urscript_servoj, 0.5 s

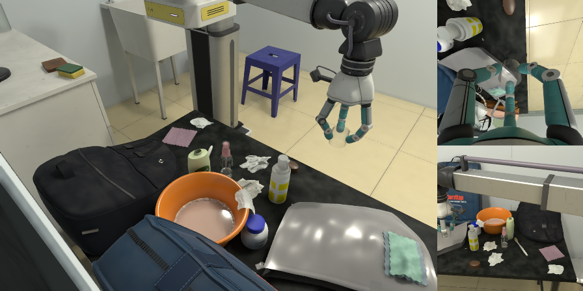R joints -72 267 267 -1 -86 -69, 360 940 945, 4 6 -100, -77 63 1, 34, tips 0 -25 146, 21 13 146, -22 12 146. Torso joints 711. Camera 920 1086 1343, -55 -53 -64, -67 74 -3
servoj([-1.2572, 0.267, 0.267, -0.0190, -1.5043, -1.1978])
rq_move(195)
set_thumb([0.000, -0.025, 0.146])
set_index([0.021, 0.013, 0.146])
set_middle([-0.022, 0.012, 0.146])
set_torso([0.711])

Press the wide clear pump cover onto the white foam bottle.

servoj([-1.2140, 0.262, 0.262, -0.0200, -1.5117, -1.2421])
rq_move(221)
set_thumb([0.000, -0.018, 0.144])
set_index([0.013, 0.008, 0.143])
set_middle([-0.013, 0.007, 0.143])
